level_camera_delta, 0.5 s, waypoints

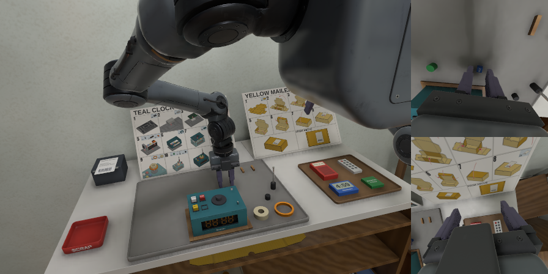R 420 343 909, -8 91 41, 98 0 18, 94. L 21 510 700, 0 100 0, 99 0 10, 30. Base. Camera 557, -4 42 91, 99 10 0

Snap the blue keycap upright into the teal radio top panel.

R500500499 L500515500500500500500 B500500500
